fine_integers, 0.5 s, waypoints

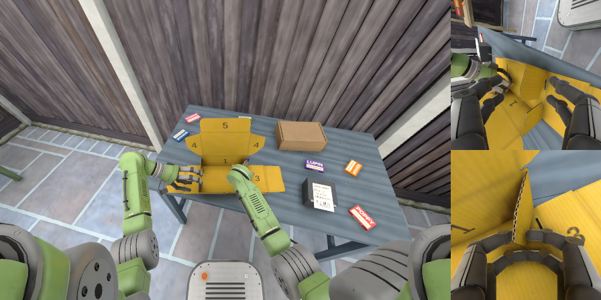R 548 -80 792, 55 -12 -83, -37 -92 -12, 0, tips 18 -8 130, 18 7 128, -18 6 128, -18 -5 128. L 457 137 870, 1 -78 -63, 0 63 -78, 77, tips 19 46 147, 18 -47 147, -18 -47 147, -18 46 146. Base. Head 0 52. Camera 104 1 1552, 62 0 -79, 0 -100 0
54765,-8045,79225,-29370,6291,-9201,0,1849,-833,13020,1842,747,12845,-1842,567,12844,-1842,-468,12825,45728,13712,87013,-87,28273,-13569,7667,1857,4581,14651,1842,-4686,14650,-1842,-4687,14666,-1842,4573,14635,0,0,0,-9,9082

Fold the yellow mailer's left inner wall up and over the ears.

54497,-8134,77793,-29463,6182,-8984,0,1842,557,12004,1842,-1336,11537,-1842,-1195,11538,-1842,1266,11533,48586,21658,84889,1036,30089,-9033,5292,1858,3327,13258,1842,-3299,13194,-1842,-3308,13210,-1842,3204,13163,-3,7,5,0,9083
